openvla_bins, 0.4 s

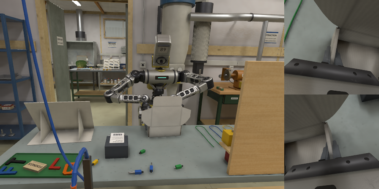R 38 230 1158, 7 94 -35, -99 2 -15, 9. L 246 230 1192, 7 94 -35, -99 1 -16, 9. Base. Camera 550, 2 -97 -25

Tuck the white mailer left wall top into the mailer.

128 128 128 128 128 128 0 126 137 130 129 128 128 17 128 128 128
